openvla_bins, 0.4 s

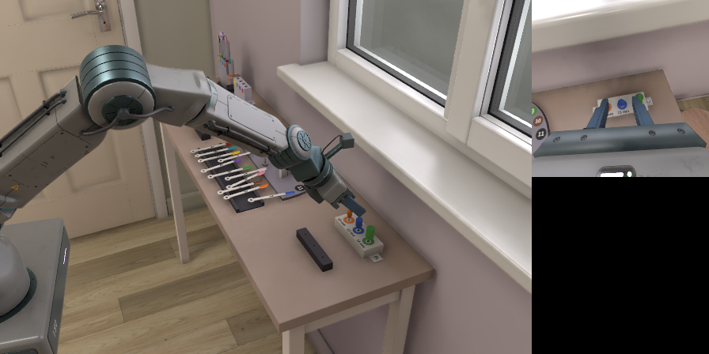R 186 56 1121, 65 50 58, 30 53 -79, 42. Camera 772, -3 -83 -55

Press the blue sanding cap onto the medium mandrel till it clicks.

103 130 120 128 131 124 138
